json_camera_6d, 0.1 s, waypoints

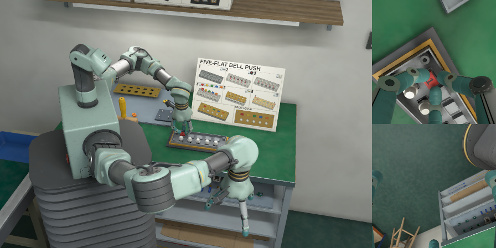R 145 262 1283, 0 80 60, -30 -57 76, 142, tips 0 -82 147, 71 41 147, -71 41 147. L -14 30 1982, 3 72 69, 22 -68 70, 16, tips 0 14 145, 15 -7 147, -16 -7 147. Base. Camera 1254, 0 -80 -60
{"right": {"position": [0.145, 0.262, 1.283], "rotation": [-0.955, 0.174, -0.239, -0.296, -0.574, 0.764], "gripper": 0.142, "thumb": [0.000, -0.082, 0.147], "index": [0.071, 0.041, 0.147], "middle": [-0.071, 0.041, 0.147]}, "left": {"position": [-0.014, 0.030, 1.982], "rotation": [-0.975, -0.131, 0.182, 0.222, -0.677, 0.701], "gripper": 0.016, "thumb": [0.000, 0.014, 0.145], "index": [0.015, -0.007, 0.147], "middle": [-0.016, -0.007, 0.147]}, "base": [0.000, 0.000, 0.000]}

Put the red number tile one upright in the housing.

{"right": {"position": [0.145, 0.262, 1.283], "rotation": [-0.955, 0.175, -0.238, -0.296, -0.574, 0.764], "gripper": 0.142, "thumb": [0.000, -0.082, 0.147], "index": [0.071, 0.041, 0.147], "middle": [-0.071, 0.041, 0.147]}, "left": {"position": [-0.014, 0.032, 1.984], "rotation": [-0.973, -0.143, 0.178, 0.228, -0.674, 0.702], "gripper": 0.002, "thumb": [0.000, 0.014, 0.145], "index": [0.010, -0.006, 0.145], "middle": [-0.011, -0.006, 0.144]}, "base": [0.000, 0.000, -0.001]}
